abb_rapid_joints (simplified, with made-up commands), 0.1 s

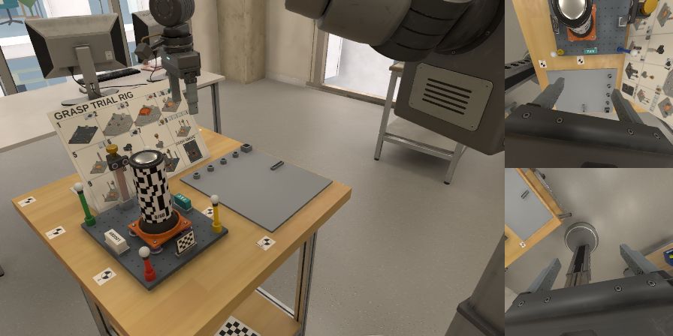R joints 134 35 -89 141 -76 42 -159, 330 -202 489, 0 0 -100, 0 -100 0, 110. L joints 119 53 -126 100 -75 14 49, 503 442 316, 0 0 -100, 99 10 0, 87. Torso joints 944. Base. Camera -244 650 601, 76 -39 -53, -47 -88 -1
T_ROB_R: MoveAbsJ [133.7,35.3,-89.1,140.9,-75.9,42.2,-158.5], v10, fine, tool0;
T_ROB_R: g_MoveTo 110.0;
T_ROB_L: MoveAbsJ [118.7,53.2,-126.4,99.8,-74.5,14.3,49.0], v10, fine, tool0;
T_ROB_L: g_MoveTo 87.0;
Set_torso [943.9];
Set_base [0.0,0.0,0.0];

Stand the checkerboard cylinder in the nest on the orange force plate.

Stop;
